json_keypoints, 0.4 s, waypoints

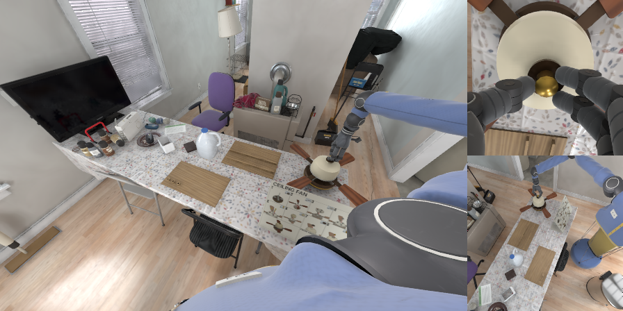R 516 -861 991, -1 0 -100, -76 65 1, 19, tips 0 -22 176, 15 20 177, -15 19 177. Base. Head -23 46. Camera 128 -44 1698, 64 -27 -72, -39 -92 -1
{"arm": {"points": [517.1, -861.2, 1110.7, 531.0, -873.8, 990.5, 501.2, -848.2, 990.8], "thumb": [0.0, -22.0, 175.7], "index": [15.2, 20.2, 176.7], "middle": [-15.2, 19.5, 176.7]}, "base": [0.0, 0.0, 0.000], "head": [-0.399, 0.799]}

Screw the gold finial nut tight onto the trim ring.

{"arm": {"points": [517.5, -859.9, 1110.7, 534.3, -858.5, 990.5, 498.0, -860.6, 990.9], "thumb": [0.0, -19.8, 175.0], "index": [15.2, 20.0, 177.5], "middle": [-15.2, 19.3, 177.2]}, "head": [-0.397, 0.799]}
